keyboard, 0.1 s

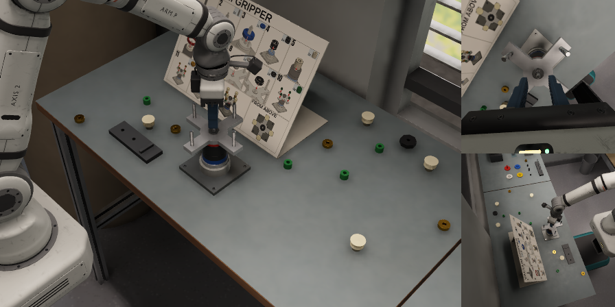R -40 901 1008, -1 100 0, -1 0 -100, 34. Base. Camera 1068, 0 71 70, 100 0 0

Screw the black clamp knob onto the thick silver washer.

> r16
